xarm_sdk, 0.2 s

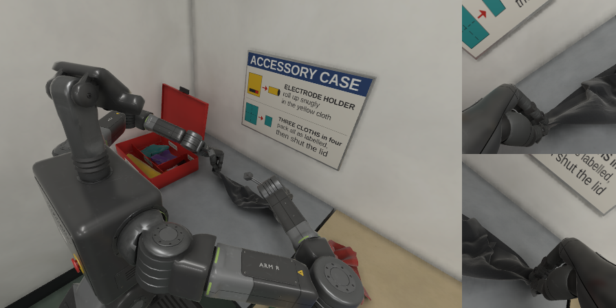R 513 -200 911, 8 9 -99, 100 5 8, 0, tips 13 40 125, 21 48 125, 5 51 126, -13 47 122, -28 49 110. L 524 119 910, 8 -9 -99, -99 6 -9, 0, tips 15 -40 125, 21 -51 126, 4 -51 125, -13 -47 122, -27 -49 109. Base. Camera -89 -469 1559, 64 53 -55, 67 -74 5
right.set_servo_cartesian([512.9, -200.4, 910.8, 175.3, -4.9, 93.3])
right.set_gripper_position(0)
right.move_thumb(13.2, 40.4, 124.9)
right.move_index(21.5, 48.2, 124.9)
right.move_middle(4.6, 51.5, 125.7)
right.move_ring(-12.5, 47.3, 121.9)
right.move_little(-28.0, 49.4, 109.6)
left.set_servo_cartesian([524.4, 119.5, 910.2, -175.0, -4.7, -93.9])
left.set_gripper_position(0)
left.move_thumb(14.8, -39.6, 125.1)
left.move_index(21.3, -51.3, 125.9)
left.move_middle(4.1, -50.7, 124.7)
left.move_ring(-12.5, -46.6, 122.0)
left.move_little(-27.2, -48.5, 108.9)
base.move(0.0, 0.0, 0.0)

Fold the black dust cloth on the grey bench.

right.set_servo_cartesian([517.3, -202.3, 935.6, 173.5, -6.4, 95.0])
right.move_thumb(17.7, 66.0, 113.9)
right.move_index(19.3, 34.4, 119.2)
right.move_middle(4.9, 44.8, 122.5)
right.move_ring(-12.5, 47.2, 121.9)
right.move_little(-27.9, 49.4, 109.6)
left.set_servo_cartesian([525.6, 126.1, 934.1, -173.6, -6.4, -94.1])
left.move_thumb(17.6, -66.3, 113.6)
left.move_index(19.4, -35.6, 119.8)
left.move_middle(4.6, -44.7, 121.6)
left.move_ring(-12.5, -46.5, 122.0)
left.move_little(-27.1, -48.5, 108.9)
base.move(0.2, 0.1, 0.0)
